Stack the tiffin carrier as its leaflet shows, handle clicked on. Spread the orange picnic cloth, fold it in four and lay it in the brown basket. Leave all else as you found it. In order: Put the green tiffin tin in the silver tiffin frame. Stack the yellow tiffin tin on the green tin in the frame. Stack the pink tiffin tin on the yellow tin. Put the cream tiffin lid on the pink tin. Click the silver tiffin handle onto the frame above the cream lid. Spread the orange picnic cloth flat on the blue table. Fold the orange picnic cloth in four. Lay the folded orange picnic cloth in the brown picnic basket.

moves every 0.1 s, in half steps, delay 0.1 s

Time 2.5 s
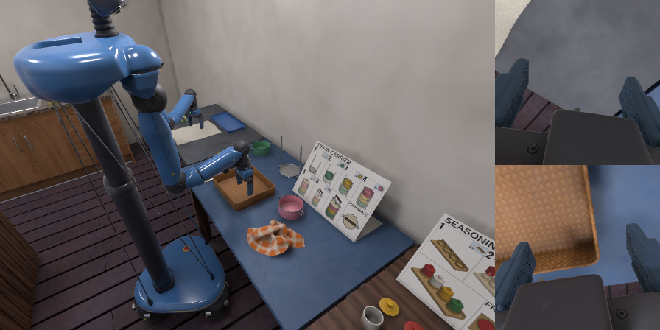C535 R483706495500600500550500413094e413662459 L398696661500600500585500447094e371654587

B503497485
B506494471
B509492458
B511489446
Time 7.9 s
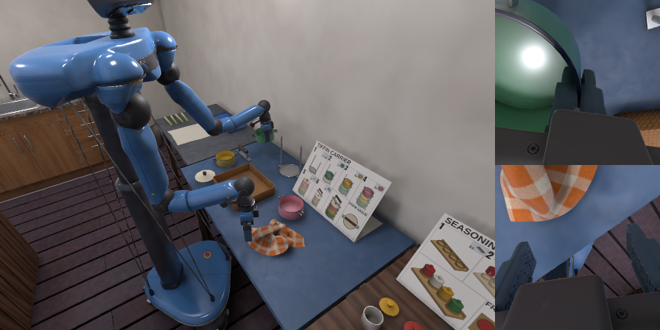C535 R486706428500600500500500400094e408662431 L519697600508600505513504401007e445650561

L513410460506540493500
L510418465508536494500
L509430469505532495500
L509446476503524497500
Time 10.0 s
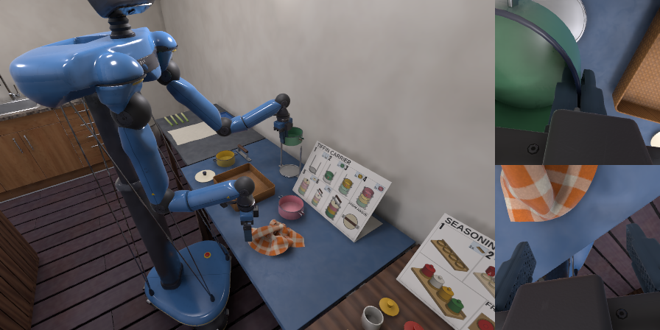C535 R486706428500600500500500400094e408662431 L538678554503600501420503440007e461644545

L500530500
L498514499
hold
hold
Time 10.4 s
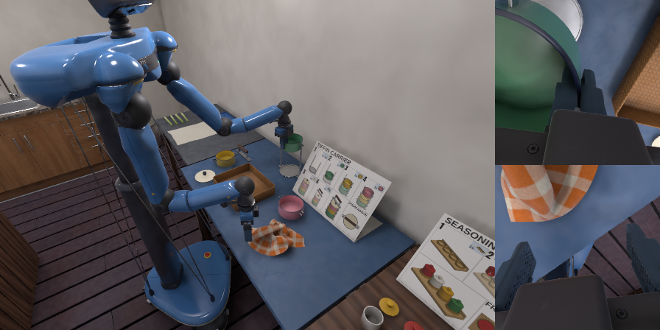C535 R486706428500600500500500400094e408662431 L538686554500600501420501440007e460644545

hold
L500504500498500499500
L500508500
L499508502
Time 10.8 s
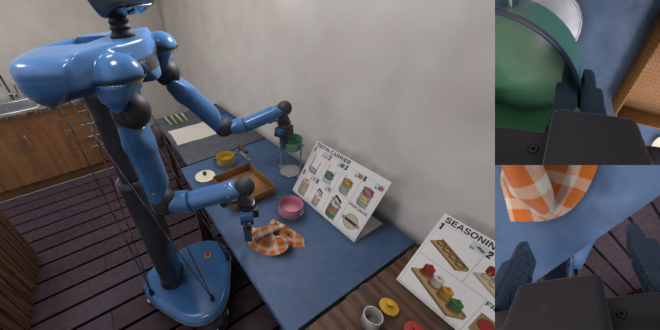C535 R486706428500600500500500400094e408662431 L538686554500600500420500440007e460644545

L500508500500500500500
L498510499
L498508499
L500504500
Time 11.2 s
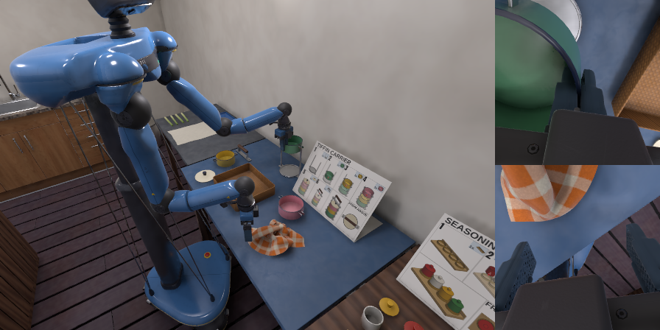C535 R486706428500600500500500400094e408662431 L538689554500600500420500440007e460644545

hold
hold
hold
L500528500
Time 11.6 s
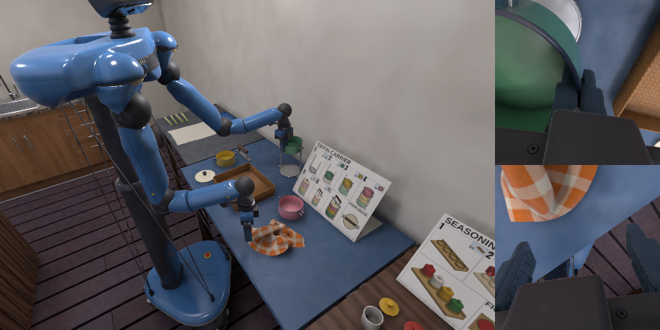C535 R486706428500600500500500400094e408662431 L538689554500600500420500440007e460644545

L498560499
L498578499
L500582500
L500584500
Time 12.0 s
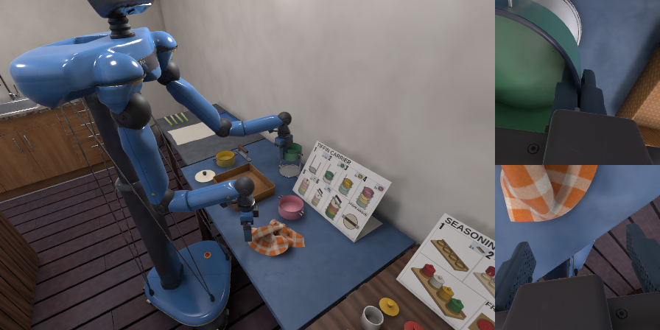C535 R486706428500600500500500400094e408662431 L538703554500600500420499440007e459645545

L500582500
L500572500
L501562498
L501546498
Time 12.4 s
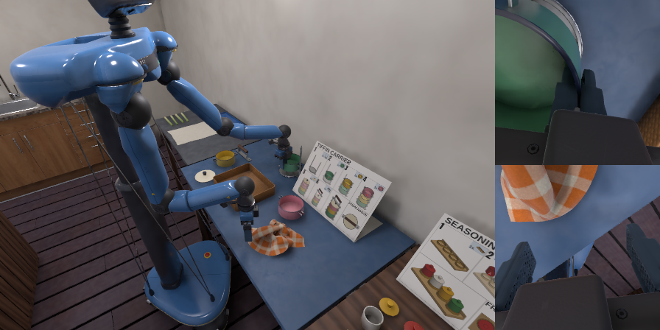C535 R486706428500600500500500400094e408662431 L538723554500600500420499440007e462643545

L500530500
L500514500
hold
hold
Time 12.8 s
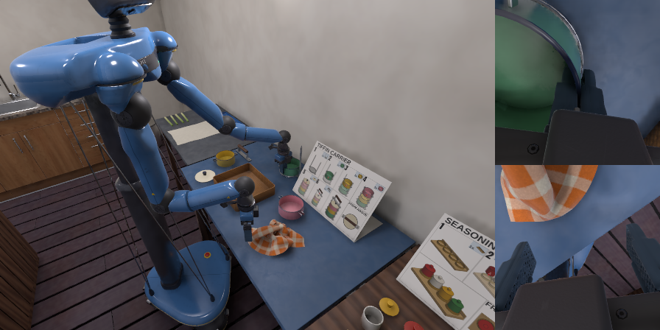C535 R486706428500600500500500400094e408662431 L538727554500600500420500440007e463642546

hold
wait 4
L500492500
L500484500
L502486501499500498500
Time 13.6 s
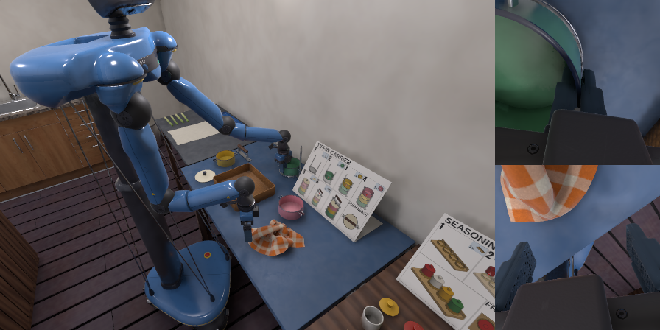C535 R486706428500600500500500400094e408662431 L538725554500600500420500440007e463642545

L502492499497500497500
L501494496495500496500
L501494498495500495500
L500500500
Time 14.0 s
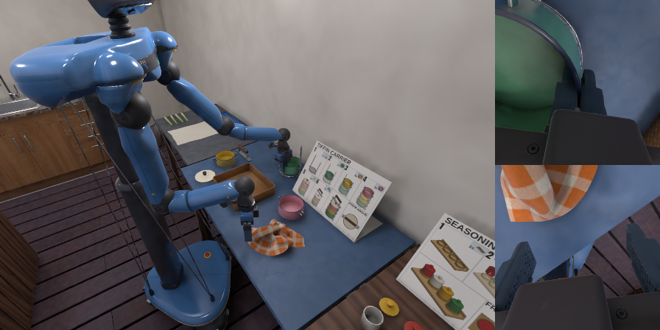C535 R486706428500600500500500400094e408662431 L539724553502600497420500440007e462643546

L500504500
L500506500
L500506500
L500504500
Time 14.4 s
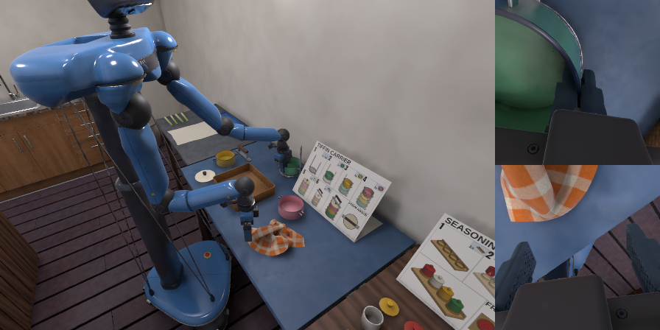C535 R486706428500600500500500400094e408662431 L539725553503600496420500440007e461643546

L500504500
hold
L500500500
hold
L500500500
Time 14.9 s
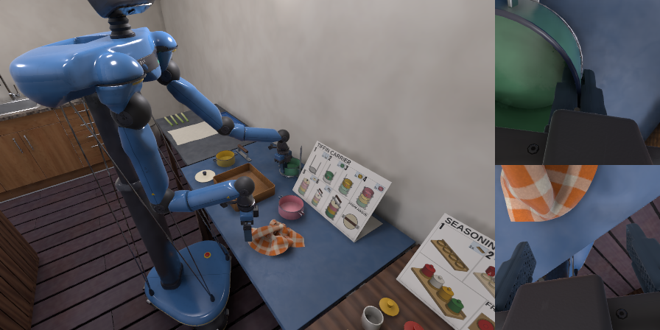C535 R486706428500600500500500400094e408662431 L539727553503600496420500440007e461643546

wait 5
L498502499
hold
hold
L500500500
hold
L500494500
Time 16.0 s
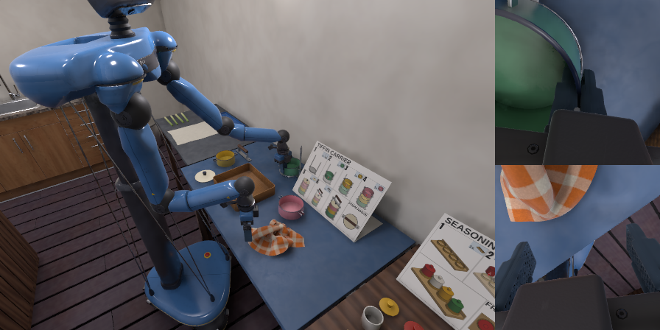C535 R486706428500600500500500400094e408662431 L539727553503600497420501440007e461643546

L500488500498500501500
L498486501501500502500
L498488501506500502500
L496494501505500504500
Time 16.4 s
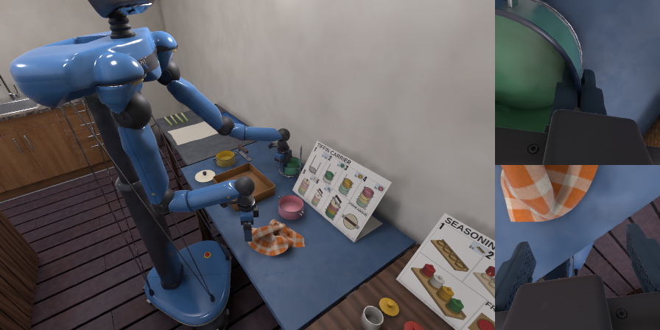C535 R487706428500600500500500400094e408662431 L538725554502600497420499440007e461643546

L498498501505500504500
L500504500
L500506500
L500506500
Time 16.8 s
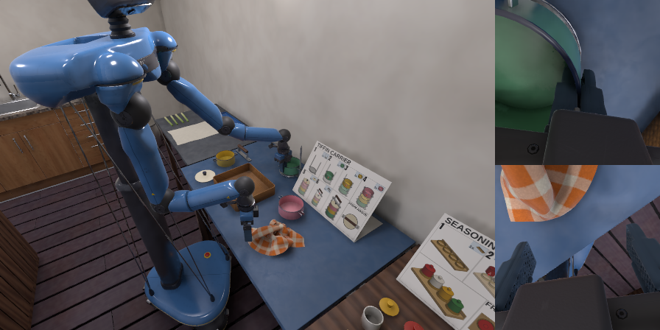C535 R486706428500600500500500400094e408662431 L538725554500600500420499440007e462642545

L500506500
L500504500
L500502500
L500502500
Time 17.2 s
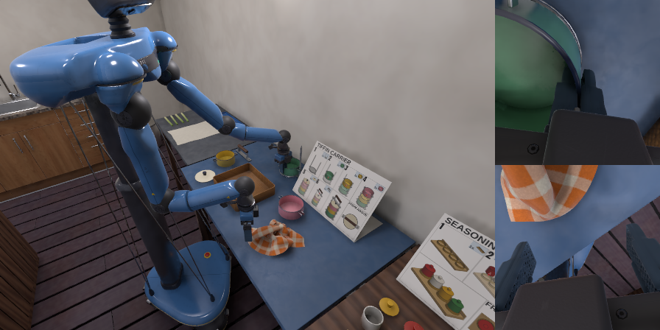C535 R486706428500600500500500400094e408662431 L538727554500600500420499440007e463642545

L500502500
hold
hold
hold
L499492498
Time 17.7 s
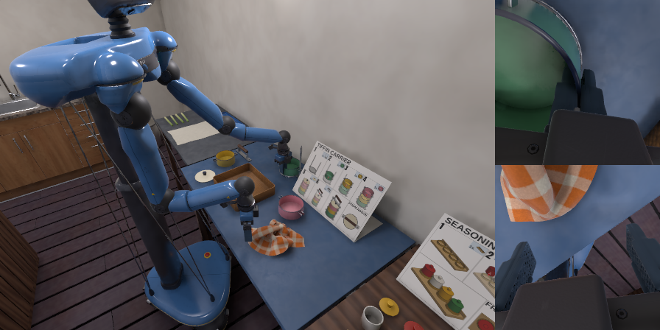C535 R486706428500600500500500400094e408662431 L538727554500600500420500440007e463642545

L501486498
L504488501
L506492502499502498500
L504494501497500497500
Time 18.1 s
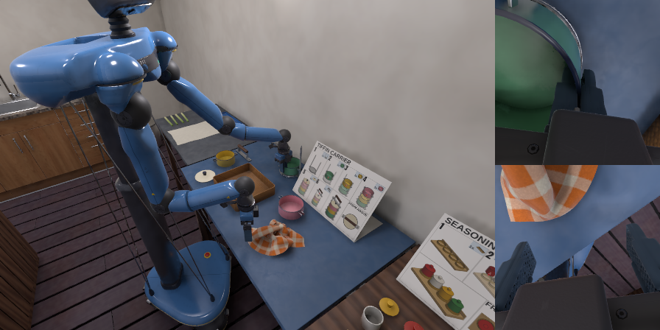C535 R486706428500600500500500400094e408662431 L539725554500600499420499440007e463642545

L502494501497500497500
L500500500
L500504500
L500506500
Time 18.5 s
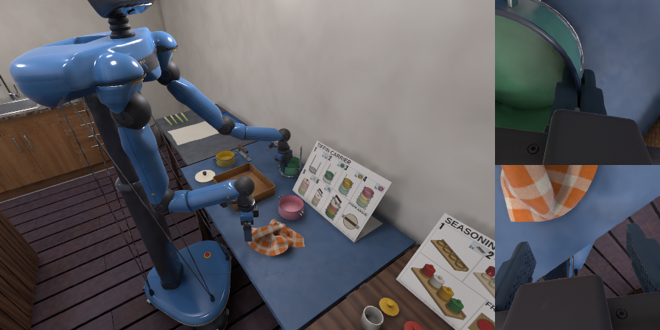C535 R486706428500600500500500400094e408662431 L539725554501600497420499440007e463642546

L500506500
L500504500
L500502500
hold
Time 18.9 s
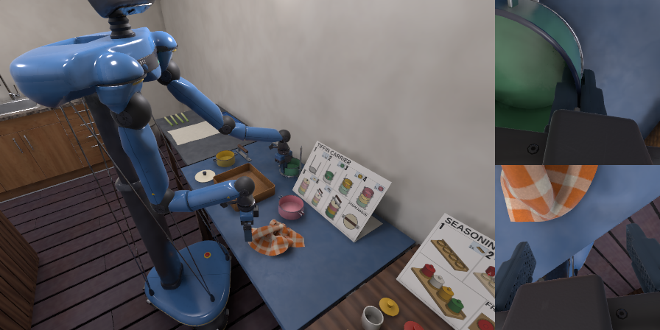C535 R486706428500600500500500400094e408662431 L539727554501600497420499440007e463642546

L500500500
hold
L500500500498500499500
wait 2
L497502503504500501500
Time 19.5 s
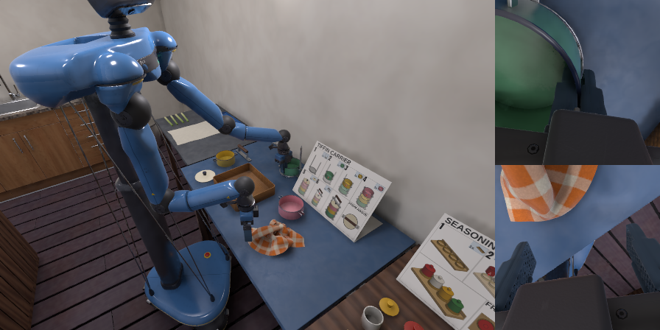C535 R486706428500600500500500400094e408662431 L539727554502600497420500440007e463642546

L495504505506500502500
hold
hold
R508478494501502498500 L498502499499500502540
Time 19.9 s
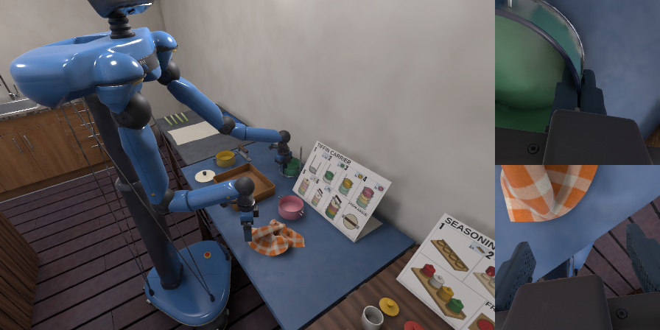C535 R486706428500600500500500400094e408662431 L539727554501600500420501440007e463642546

R518456488499504496500 L498504499499500502540
R520450487500504494500 L498504499500500500540
R518454488500504494500 L498504499500500500540
R515466492 L498504499500500500540
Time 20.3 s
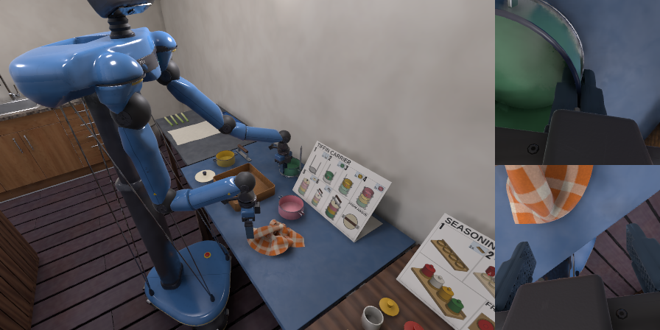C535 R490697426504600500498500400094e412662431 L538728554500600500420500440015e464641546

R510476494499502498500 L502494501500500500540
R505488497 L500468500500500500540
R501496498 L500442500500500500540
L493440496500500500533
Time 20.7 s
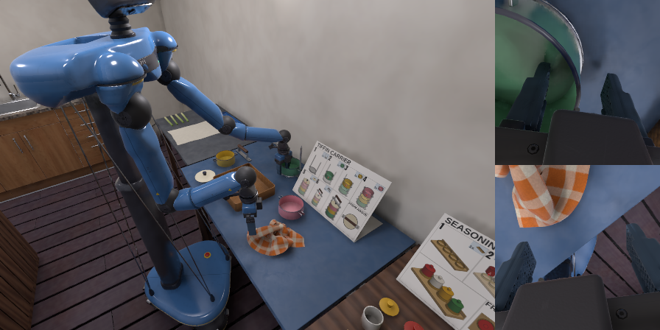C535 R492693425505600499497499400094e414662431 L539723554500600500420500440068e461643545

L484446489
L464460473
L447472460500498500500
L437478467
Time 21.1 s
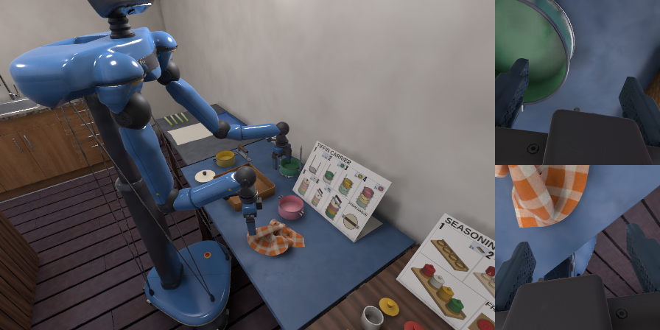C535 R492693424505600499497499400094e414662431 L534713551501600500420500440094e455648544

L435478488499494502500
L437482524499484502500
L442484558499474502500
L443484582499470502500
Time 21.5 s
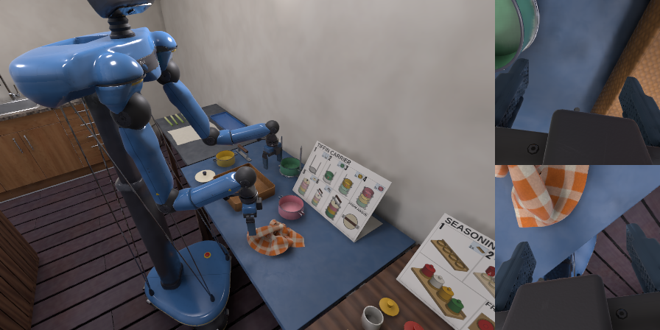C535 R492693424505600499497499400094e414662431 L521708550501600500424500435094e441655542

L444484594500468500500
L443484598500468500500
L441484598499468502500
L441482598501468502500
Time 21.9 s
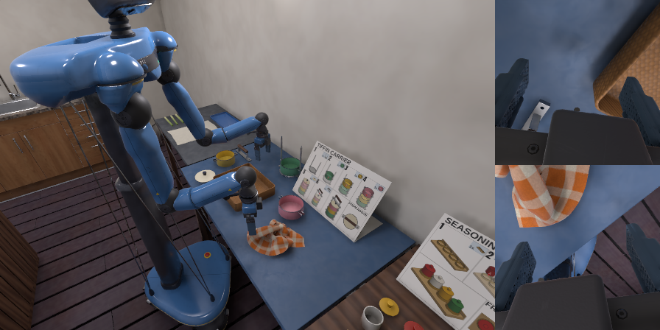C535 R492693424505600499497499400094e414662431 L507704573501600499444500417094e431658548

L441482598501468502500
L443484598502468501500
L443484598502468501500
L443482596501468502500
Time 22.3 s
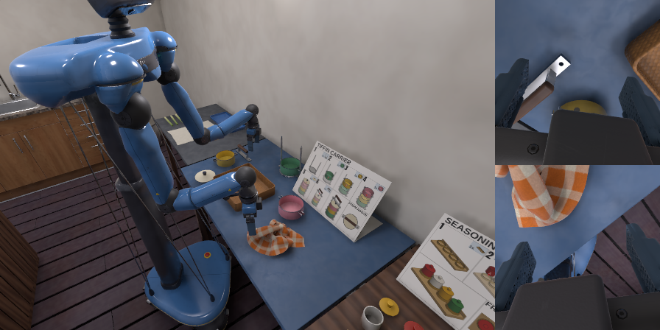C535 R492693424505600499497499400094e414662431 L494700595500600500466500406094e428658554

L446482595499470502500
L451486584500474500500
L459488570502478501500
L468490553502482501500
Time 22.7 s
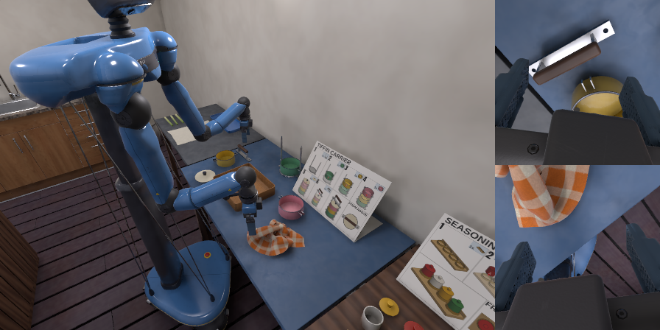C535 R492693424505600499497499400094e414662431 L484697613500600499485499401094e428657560

L478492540502486501500
L488496520
L496498505
hold
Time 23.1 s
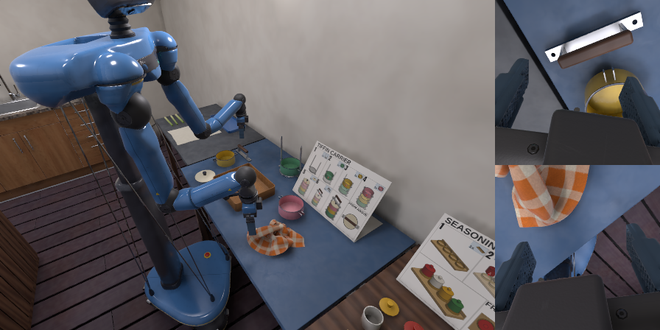C535 R492693424505600499497499400094e414662431 L479696621500600500495500400094e428656563

hold
B501497503
B503489512
B507477525
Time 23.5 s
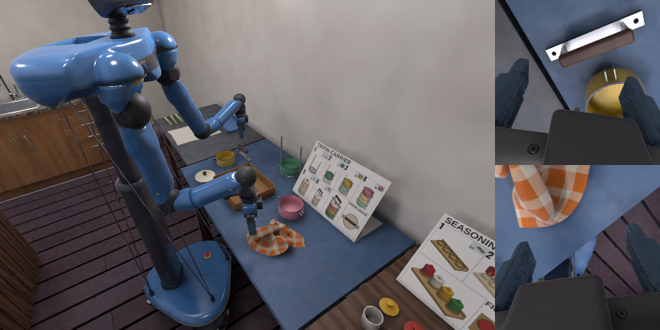C535 R493693425505600499498499400094e415662429 L478696622500600500497500400094e427656562

B510466538
R503504490502500501500 B514457549
B517449557
B519444563
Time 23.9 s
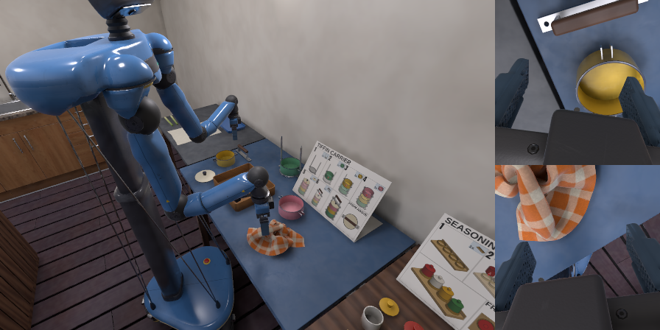C535 R505693423506600500510499401094e424662420 L466696616500600500509500400094e423656553

B520442568
B520442568
B519443565
B518447561
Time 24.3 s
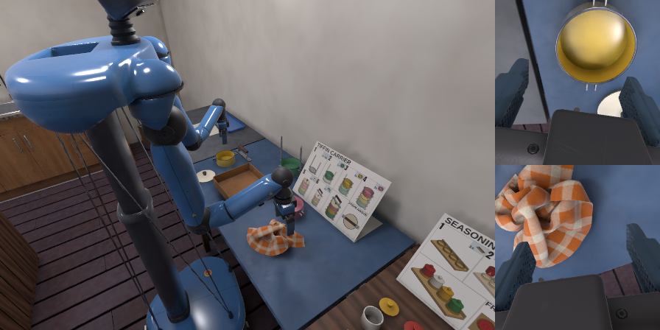C535 R525693422505600501530500405094e447662404 L447696604500600500529500404094e419656534

B516454554
B512462544
B508472532
B505483519
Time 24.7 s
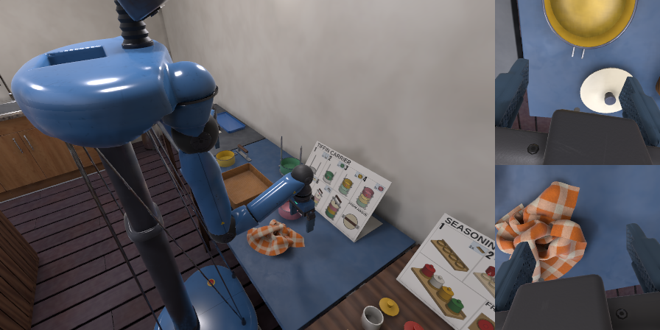C535 R541693425505600502545500411094e467662394 L436695592500600500543500410094e418656518

hold
hold
hold
hold
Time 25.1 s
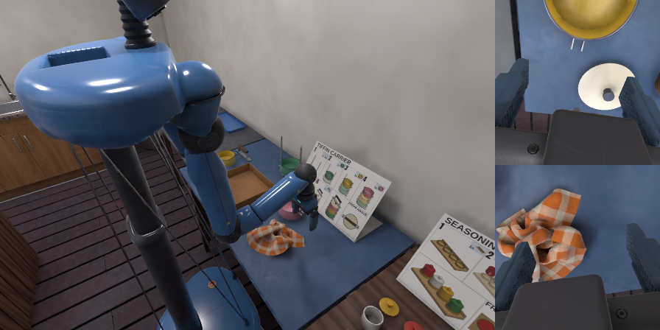C535 R542693426505600502547499412094e472662393 L434696591500600500545500411094e418656515

hold
hold
hold
hold
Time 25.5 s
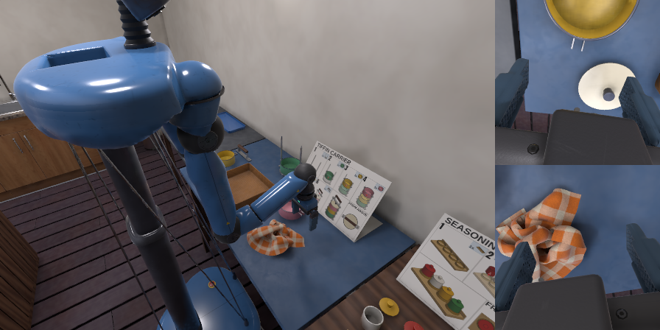C535 R542693426505600502547500412094e471662393 L434696591500600500545500411094e418656515

hold
hold
L524524494500502500460
L552550486500504500460
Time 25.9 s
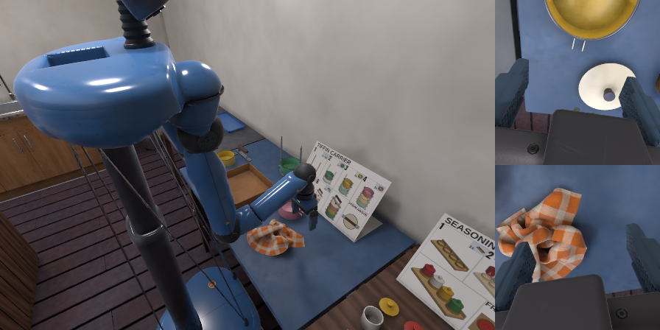C535 R542693426505600502547500412094e471662393 L434696591500600500545500411094e418656515

L568566480500504500460
L574574482500504500500
L567574484501504498463
L556570487502504499500
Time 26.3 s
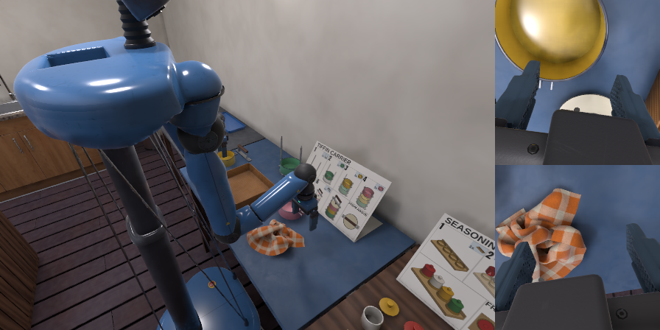C535 R542693426505600502547500412094e471662393 L450712587499600499542500409066e422657512

L536566491
L518560495
L507544498
L500530500
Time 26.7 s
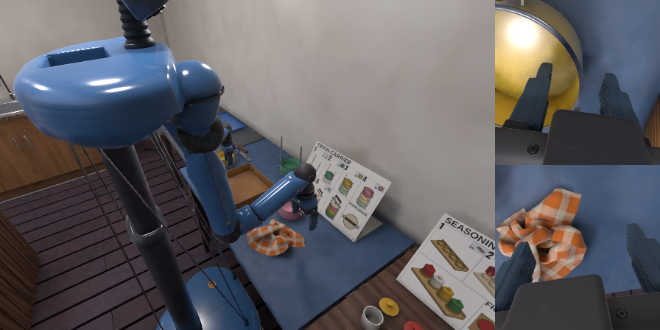C535 R542693426505600502547500412094e471662393 L456726585499600500541500409050e424656512

L498514499
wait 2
L500500500
L500500500500500500460
L500500500500500500460
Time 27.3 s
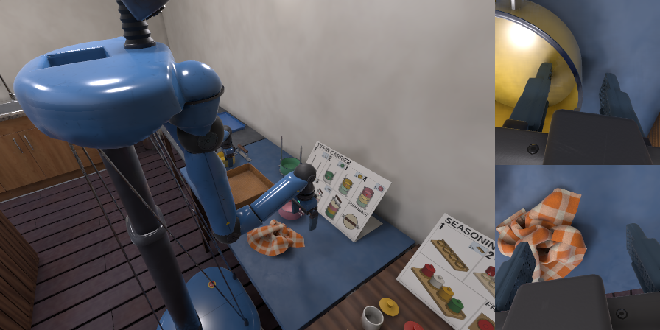C535 R542693426505600502547500412094e471662393 L456729585500600500541500409050e424656513

L500498500500500500460
hold
L500500500
L500500500500500500464
hold
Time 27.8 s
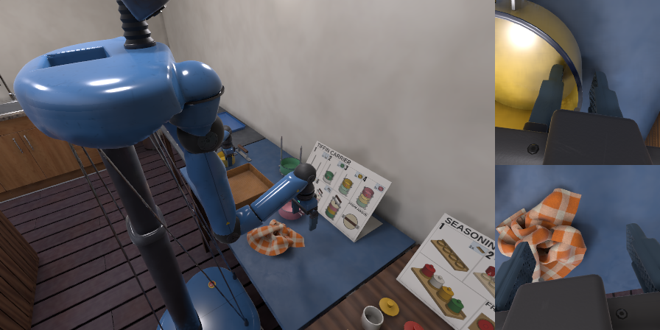C535 R542693426505600502547500412094e471662393 L456729585500600500541500409022e424656513

hold
L500494500
L504472501
L510450501500502500500
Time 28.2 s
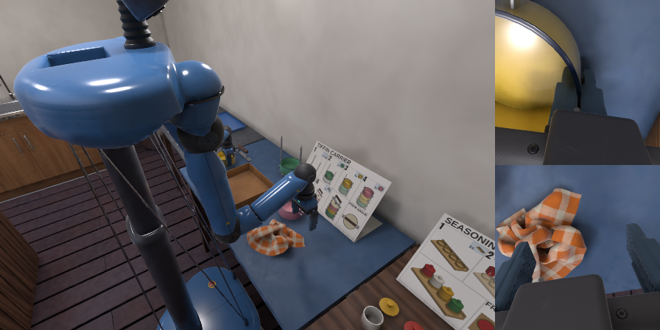C535 R542693426505600502547500412094e471662393 L456729585500600500541500409007e424656513

L532436503500508500500
L555434503500514500500
L574434504500518500500
L583434507500520500500
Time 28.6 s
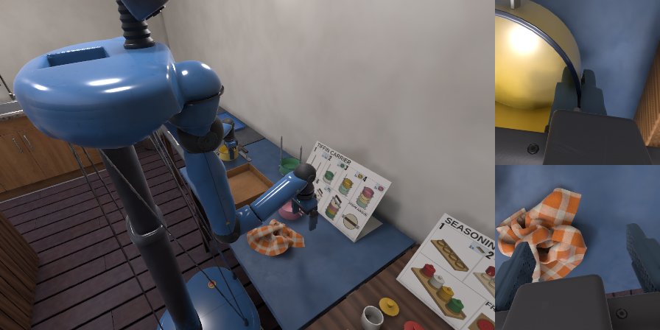C535 R542693426505600502547500412094e471662393 L463716585500600500536500407007e427655514

L587434508500520500500
L588434506500520500500
L588434506500520500500
L586434506501520498500
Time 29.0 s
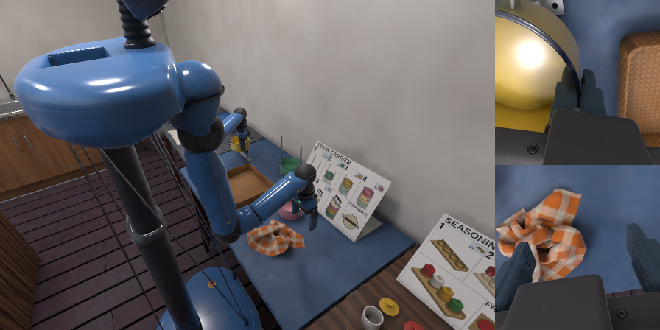C535 R542693426505600502547500412094e471662393 L483702586500600500521500402007e437650521

L586432506501520498500
L586432506500520500500
L586434506500520500500
L580440504500518500500
